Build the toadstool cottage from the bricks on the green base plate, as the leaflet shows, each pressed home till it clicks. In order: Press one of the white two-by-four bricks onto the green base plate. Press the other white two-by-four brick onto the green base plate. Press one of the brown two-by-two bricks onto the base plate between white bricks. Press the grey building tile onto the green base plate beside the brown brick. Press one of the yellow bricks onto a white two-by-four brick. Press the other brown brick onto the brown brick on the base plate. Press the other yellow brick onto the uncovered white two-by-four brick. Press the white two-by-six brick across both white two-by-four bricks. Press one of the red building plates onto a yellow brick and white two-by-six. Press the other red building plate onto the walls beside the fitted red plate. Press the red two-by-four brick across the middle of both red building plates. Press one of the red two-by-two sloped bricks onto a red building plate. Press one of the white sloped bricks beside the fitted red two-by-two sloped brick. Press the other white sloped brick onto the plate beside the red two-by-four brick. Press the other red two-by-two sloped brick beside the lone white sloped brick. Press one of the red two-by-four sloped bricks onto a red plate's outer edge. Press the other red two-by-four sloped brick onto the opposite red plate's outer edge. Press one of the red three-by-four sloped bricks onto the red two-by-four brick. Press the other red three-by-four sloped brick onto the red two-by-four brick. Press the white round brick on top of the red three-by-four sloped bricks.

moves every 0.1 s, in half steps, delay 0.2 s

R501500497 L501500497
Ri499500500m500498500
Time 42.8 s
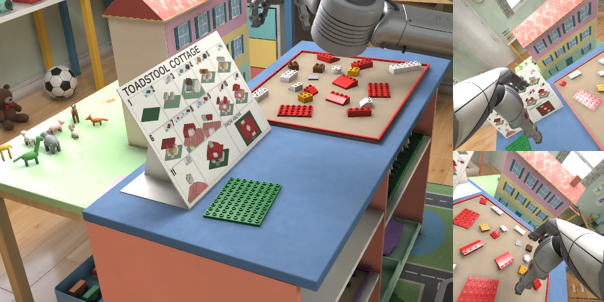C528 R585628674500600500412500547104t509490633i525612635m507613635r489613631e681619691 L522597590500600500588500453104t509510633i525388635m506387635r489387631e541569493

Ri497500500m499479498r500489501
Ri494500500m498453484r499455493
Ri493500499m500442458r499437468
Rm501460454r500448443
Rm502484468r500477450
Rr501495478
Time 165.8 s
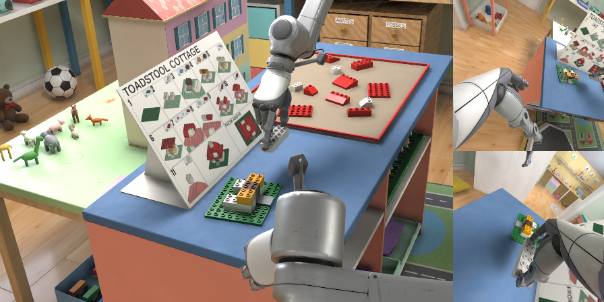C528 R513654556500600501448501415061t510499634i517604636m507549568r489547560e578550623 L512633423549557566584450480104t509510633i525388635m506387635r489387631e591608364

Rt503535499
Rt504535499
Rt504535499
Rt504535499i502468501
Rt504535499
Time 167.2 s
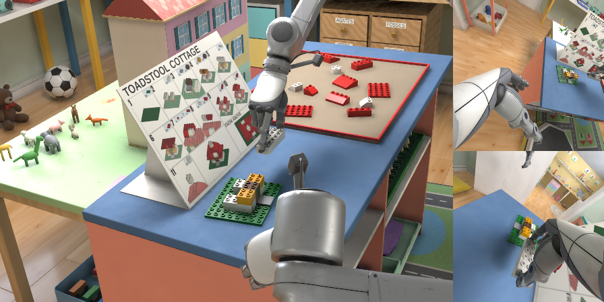C528 R512654555500600500448500414061t510499634i516604636m507549568r489547560e577554624 L512633423549557566584450480104t509510633i525388635m506387635r489387631e591608365

R503498501i501500500
Ri500501500
R501498502t500500501
Rt500499500i500501500
Rt499495499i500504499m500499502r500499502
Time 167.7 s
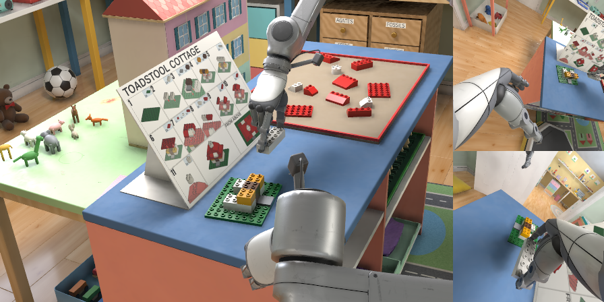C528 R512654555500600500448500414065t510497634i517607635m507549568r489547560e578553624 L512633423549557566584450480104t509510633i525388635m506387635r489387631e591608365

R503500503t499494499m500499506r500498505
Rm500498508r500499506
Ri500502500m500499508r500499506
Rm500500506r500499505
Rr500498504
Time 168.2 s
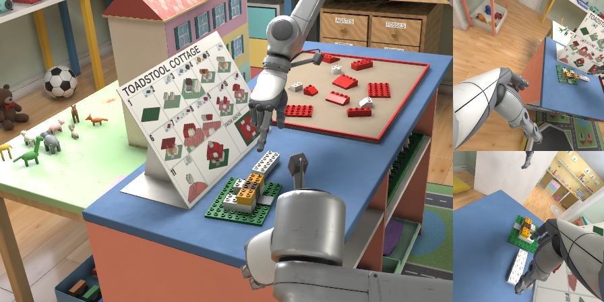C528 R512653555500600500448500414073t509490633i517611634m507547575r489545566e578553624 L512633423549557566584450480104t509510633i525388635m506387635r489387631e591608365

hold
R503500501m500500501
R503496501r500500501
R501490502
R501484504
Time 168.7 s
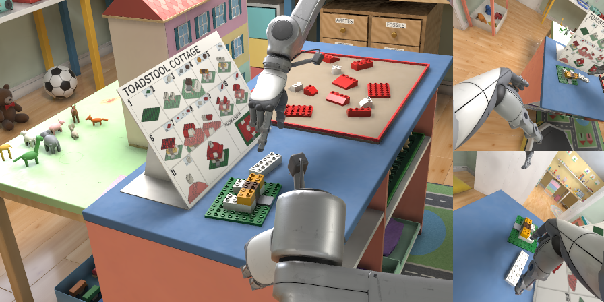C528 R512653555500600500448500414073t509490633i517610635m507547580r489543571e578553624 L512633423549557566584450480104t509510633i525388635m506387635r489387631e591608365

R501480504
R503476501
R503476501
R503480501
R501488502
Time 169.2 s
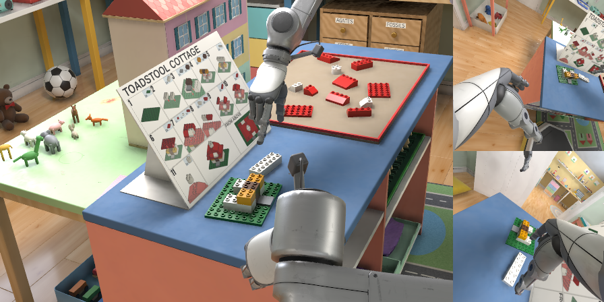C528 R512648555500600500448500414073t509490633i517610635m507547580r489543571e579550624 L512633423549557566584450480104t509510633i525388635m506387635r489387631e591608365

hold
hold
R503500503
hold
hold
R503498501
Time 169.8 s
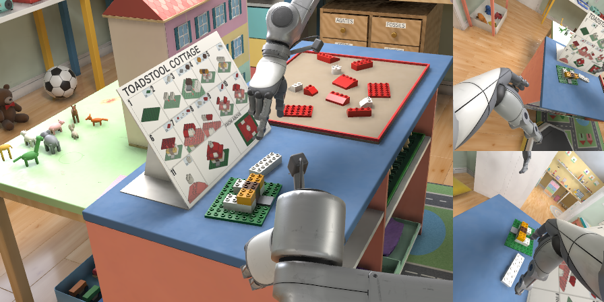C528 R511645555500600500448500414073t509490633i517610635m507547580r489543571e581548623 L512633423549557566584450480104t509510633i525388635m506387635r489387631e591608365

R503494501
R503488501
R501484504
R497484505
R494488506
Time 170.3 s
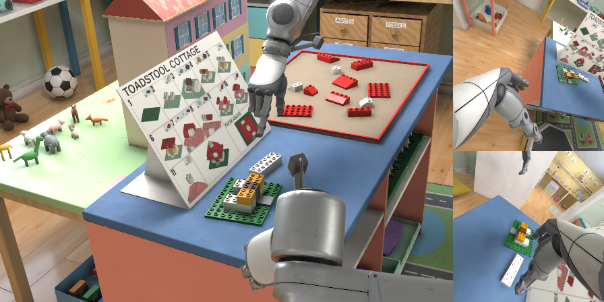C528 R512643555500600500448500414073t509490633i517610635m507547580r489543571e581547623 L512633423549557566584450480104t509510633i525388635m506387635r489387631e591608365

R492494507
R492498507
R496502506
R499502504
hold
